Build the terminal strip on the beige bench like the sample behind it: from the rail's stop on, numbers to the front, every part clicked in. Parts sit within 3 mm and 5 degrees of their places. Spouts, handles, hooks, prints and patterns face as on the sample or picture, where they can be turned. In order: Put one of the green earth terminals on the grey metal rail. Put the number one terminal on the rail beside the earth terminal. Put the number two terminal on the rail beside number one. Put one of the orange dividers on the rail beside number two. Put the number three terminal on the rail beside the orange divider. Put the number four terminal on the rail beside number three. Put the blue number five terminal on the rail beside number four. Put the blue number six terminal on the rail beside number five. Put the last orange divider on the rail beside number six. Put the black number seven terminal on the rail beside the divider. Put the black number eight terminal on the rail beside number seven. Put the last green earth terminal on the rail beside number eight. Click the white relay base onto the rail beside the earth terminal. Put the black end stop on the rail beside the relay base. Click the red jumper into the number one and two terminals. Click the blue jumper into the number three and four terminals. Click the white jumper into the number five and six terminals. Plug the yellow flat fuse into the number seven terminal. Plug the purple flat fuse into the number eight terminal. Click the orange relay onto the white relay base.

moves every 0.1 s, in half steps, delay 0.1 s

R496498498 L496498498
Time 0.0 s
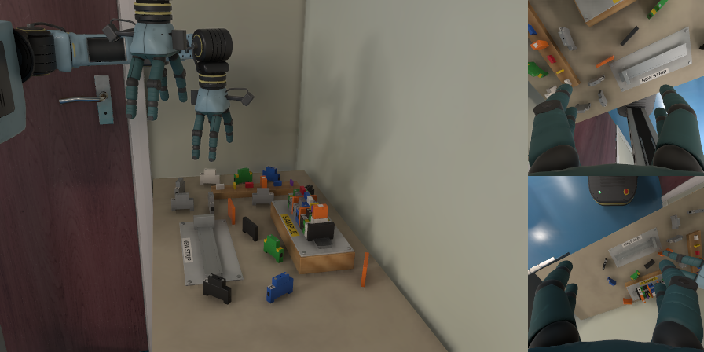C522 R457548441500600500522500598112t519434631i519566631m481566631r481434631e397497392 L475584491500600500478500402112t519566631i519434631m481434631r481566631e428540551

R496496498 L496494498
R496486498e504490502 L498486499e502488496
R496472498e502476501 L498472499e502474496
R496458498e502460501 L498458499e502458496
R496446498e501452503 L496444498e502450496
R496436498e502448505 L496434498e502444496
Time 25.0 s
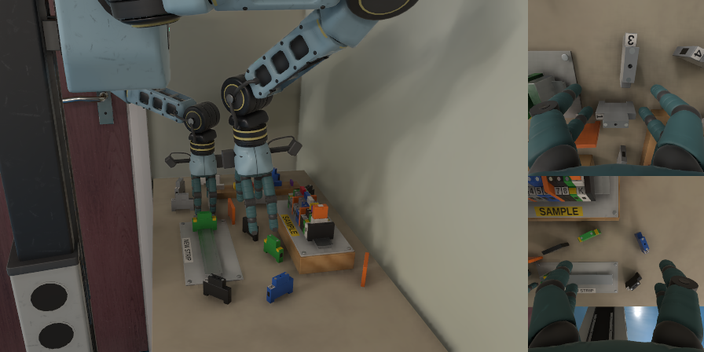C522 R500597437509600502522500402112t519434631i519566631m481566631r481434631e535494392 L466628508500600500480500598091t519554631i519446631m481459632r481540632e400551539

Lm500513499r500487499
Lm500514498r500486498
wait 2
L499482497
L499464497
L498438499
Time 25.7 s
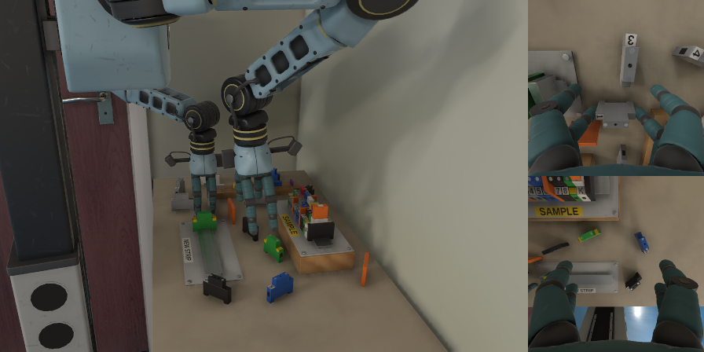C522 R500597437509600502522500402112t519434631i519566631m481566631r481434631e535494392 L467627508500600500480500598091t519554631i519446631m481466632r481534632e400551539

L498418499500502500500
L501398489500514500500
L502388479500532500500
L507404465500558500500
L509432457502580501500
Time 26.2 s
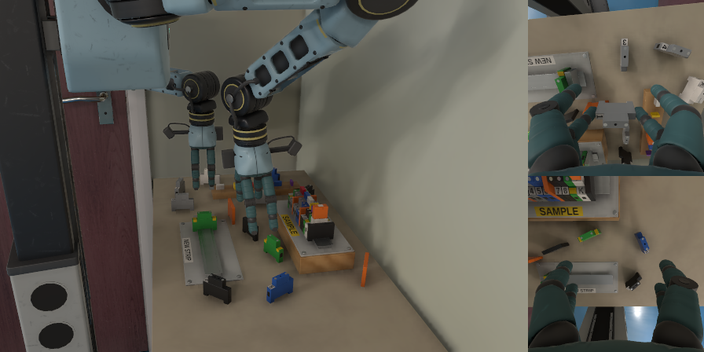C522 R500597437509600502522500402112t519434631i519566631m481566631r481434631e535494392 L467607506501600500491500600091t519554631i519446631m481466632r481534632e400547544

L512460448502594501500
L512478440499598502500e568514509
L509490437499598502500e572512509
L507500436500598500500e578508510
L505512437500598500500e575508504
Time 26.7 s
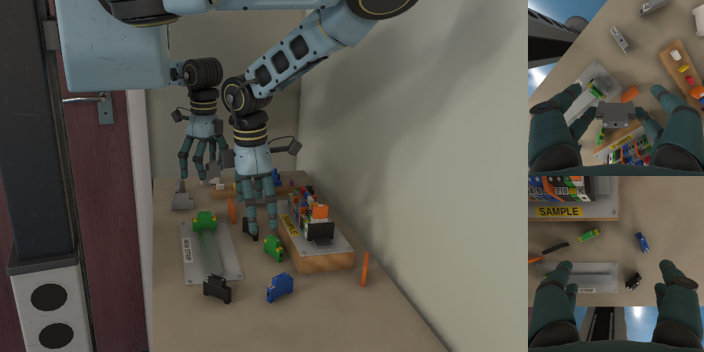C522 R500597437509600502522500402112t519434631i519566631m481566631r481434631e535494392 L470600495500600501557500582091t519554631i519446631m481466632r481534632e412549547

L502524437500598500500
L499548443499592502500
L498570449499582502500
L498586465500554500500
L499590481498528499500
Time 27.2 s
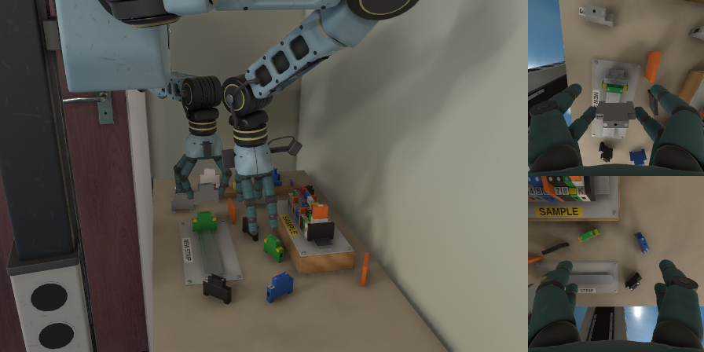C522 R500597437509600502522500402112t519434631i519566631m481566631r481434631e535494392 L470609482500600501596500527091t519554631i519446631m481466632r481534632e426552545

L497578494
L496560498498500499500
L497534501
hold
hold
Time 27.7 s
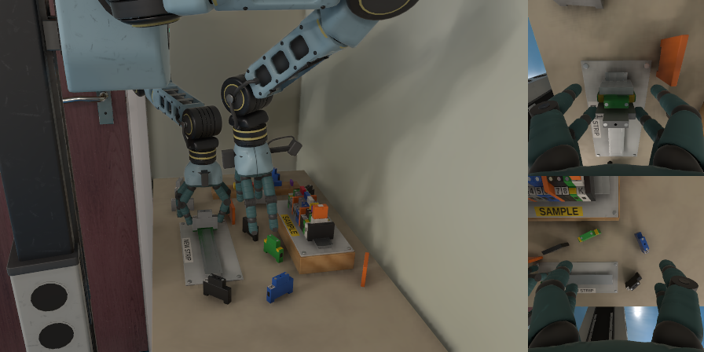C522 R500597437509600502522500402112t519434631i519566631m481566631r481434631e535494392 L470623481500600501598500520091t519554631i519446631m481466632r481534632e426555541

L498500499
hold
L497500501
L499504506
L498508512498500499500
L498512512
L496514507
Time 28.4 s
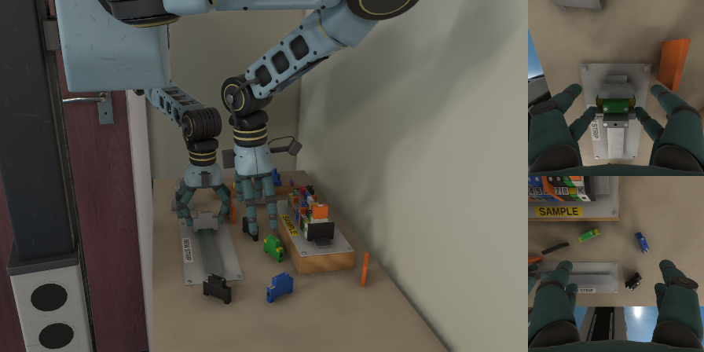C522 R500597437509600502522500402112t519434631i519566631m481566631r481434631e535494392 L470625482500600500598500521091t519554631i519446631m481466632r481534632e426554542

L497516501
L498518499
L498522499
L497524501
L497522501
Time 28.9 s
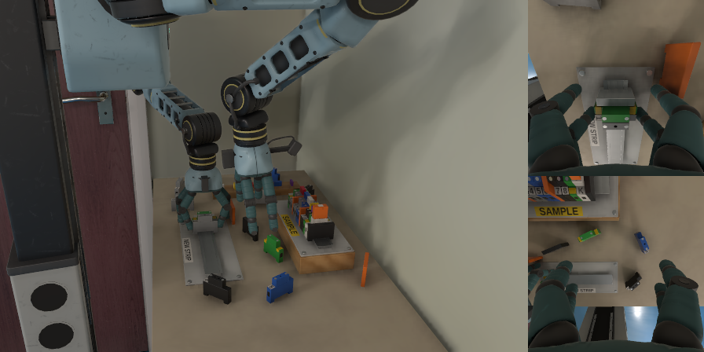C522 R500597437509600502522500402112t519434631i519566631m481566631r481434631e535494392 L470628483501600499598500521091t519554631i519446631m481466632r481534632e425554542

hold
hold
hold
L498510499
L498514499
hold
